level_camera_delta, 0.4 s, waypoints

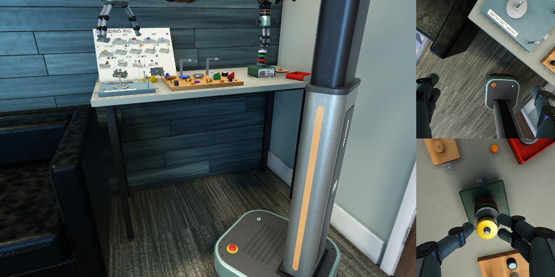R 307 101 1567, 0 100 0, 11 0 -99, 34, tips 0 -26 145, 12 25 147, -12 25 146. L -310 19 1005, 0 100 0, 62 0 79, 126, tips 0 75 145, 12 -74 147, -12 -74 147. Base. Camera 1124, 0 39 92, 100 1 0

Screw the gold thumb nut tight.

R499499500500397500501i500500500m500500500 L500500500 B500500500
